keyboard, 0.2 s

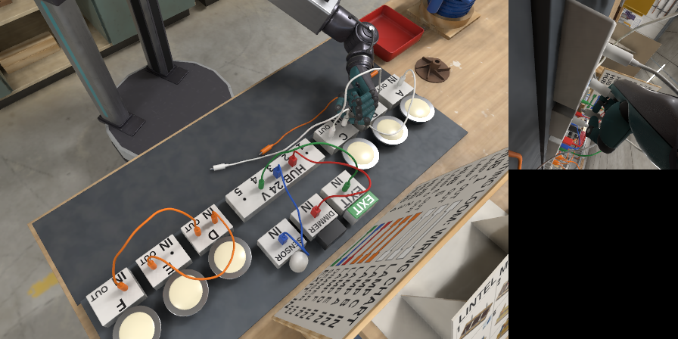R 225 698 525, -68 28 -68, 69 -6 -72, 0, tips 15 37 104, 19 57 103, 7 32 69, -7 29 63, -17 31 56. Base. Camera 769, 1 87 49, 100 -1 0

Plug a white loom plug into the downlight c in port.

> a2 w1 k1 j1 thumb 1 4 -3 index 1 -4 -3
